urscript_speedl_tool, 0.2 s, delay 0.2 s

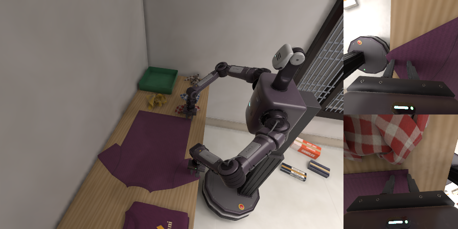R 178 1123 1078, 0 100 0, 98 0 -21, 34. L 182 1123 571, 0 100 0, -98 0 21, 33. Base. Camera 1145, 2 70 71, 100 -2 0

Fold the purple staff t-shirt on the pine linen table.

speedl(in_tool([0.000, -0.002, 0.012, 0.00, 0.00, 0.00]), a=5) # right
rq_move(177) # right
speedl(in_tool([0.000, 0.000, 0.005, 0.00, 0.00, 0.00]), a=5) # left
rq_move(179) # left
set_base([0.000, 0.000, 0.00])
